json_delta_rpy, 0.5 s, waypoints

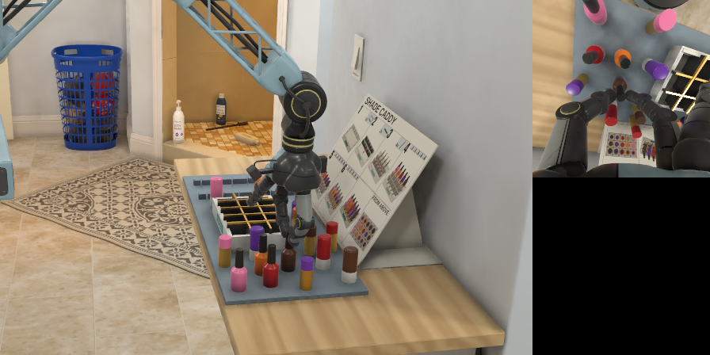R 680 -310 96, -1 7 -100, -7 100 7, 14, tips 0 -20 175, 30 124 157, 0 17 178, -30 125 157. Camera 105 -1649 738, 34 88 -34, 94 -35 4

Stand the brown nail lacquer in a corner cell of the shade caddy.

{"arm": {"position": {"x": 5.0, "y": 21.9, "z": 36.7}, "rotation": {"roll": 0.2, "pitch": -0.2, "yaw": 4.8}, "grip": 0.00, "thumb": {"thumb_x": 0.0, "thumb_y": 10.1, "thumb_z": -4.1}, "index": {"index_x": 0.0, "index_y": -7.2, "index_z": 6.2}, "middle": {"middle_x": 0.0, "middle_y": -17.7, "middle_z": -7.9}, "ring": {"ring_x": 0.0, "ring_y": -7.0, "ring_z": 6.0}}}
